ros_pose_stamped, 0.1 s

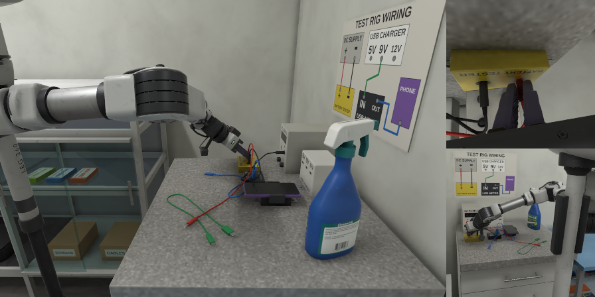R 765 407 43, 67 33 -67, -45 89 -1, 9. Base. Camera 737 -464 373, -6 94 -34, 100 6 0
pose: {position: {x: 0.7654, y: 0.4068, z: 0.0429}, orientation: {x: -0.215, y: 0.887, z: 0.091, w: 0.398}}
gripper: {position: 0.0085}
base: {forward: 0.0000, left: 0.0000, turn_left: 0.000}

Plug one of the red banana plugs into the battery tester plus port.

pose: {position: {x: 0.7635, y: 0.4062, z: 0.0459}, orientation: {x: -0.215, y: 0.888, z: 0.091, w: 0.397}}
gripper: {position: 0.0235}
base: {forward: -0.0002, left: -0.0001, turn_left: 0.000}
